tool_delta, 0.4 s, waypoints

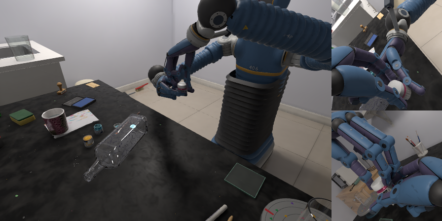R 72 256 567, 80 5 -60, -59 -7 -80, 10, tips 16 29 145, 15 70 142, 6 37 73, -9 36 58. L 53 223 557, 0 100 1, 75 0 -66, 38, tips 15 -15 144, 23 -70 142, 6 -68 142, -9 -31 71. Camera 459, -1 50 86, 100 1 0

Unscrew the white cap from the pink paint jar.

R500500500500500500490t500514499i501481494m500500497r500500500 L500500500500500500495t500499500i500504500m500502500r500500500
